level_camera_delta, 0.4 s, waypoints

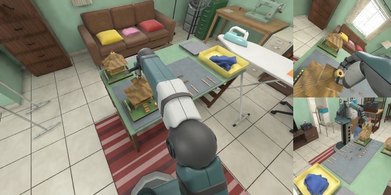R -48 492 513, 0 100 0, -27 0 96, 20, tips 15 30 124, 24 64 125, 7 65 125. Base. Head 72 54. Camera 803, 0 81 58, 100 0 0

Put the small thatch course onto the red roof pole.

R500509500500500500485t501514496i499493498m500493497
